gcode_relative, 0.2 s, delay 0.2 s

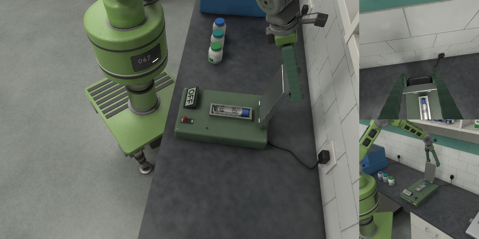R 748 238 265, 28 28 -92, 71 -71 0, 92. Camera 1029 -373 926, -48 30 -83, 57 82 -4

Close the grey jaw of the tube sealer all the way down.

G91 G1 X-21.9 Y-21.2 Z6.9 A1.2 B-1.5 C0.0 S82.4
